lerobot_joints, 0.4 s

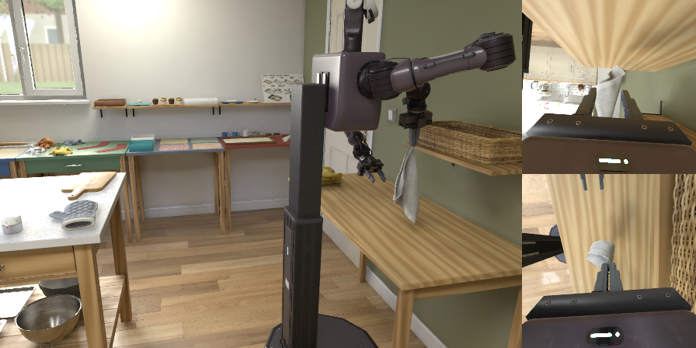R joints 110 35 -99 141 -72 1 108, 312 -53 391, 14 17 -98, 99 -4 13, 2. L joints 51 72 -108 98 -12 44 24, 312 182 175, -2 -91 -42, 100 -2 1, 45. Torso joints 932. Base. Camera -589 -1359 676, 21 94 -27, 98 -22 0
{"right_j1.pos": 109.6, "right_j2.pos": 35.2, "right_j3.pos": -98.8, "right_j4.pos": 140.9, "right_j5.pos": -71.8, "right_j6.pos": 1.5, "right_j7.pos": 107.9, "right_grip.pos": 2, "left_j1.pos": 50.9, "left_j2.pos": 71.6, "left_j3.pos": -108.2, "left_j4.pos": 98.0, "left_j5.pos": -12.3, "left_j6.pos": 43.5, "left_j7.pos": 23.6, "left_grip.pos": 41, "t1.pos": 932.3, "forward.pos": 0.0, "left.pos": 0.0, "turn_left.pos": 0.0}

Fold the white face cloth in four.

{"right_j1.pos": 109.8, "right_j2.pos": 35.2, "right_j3.pos": -99.0, "right_j4.pos": 141.0, "right_j5.pos": -71.6, "right_j6.pos": 1.5, "right_j7.pos": 99.8, "right_grip.pos": 0, "left_j1.pos": 50.9, "left_j2.pos": 71.6, "left_j3.pos": -108.2, "left_j4.pos": 98.1, "left_j5.pos": -12.3, "left_j6.pos": 43.5, "left_j7.pos": 23.6, "left_grip.pos": 41, "t1.pos": 932.3, "forward.pos": 0.0, "left.pos": 0.1, "turn_left.pos": 0.0}
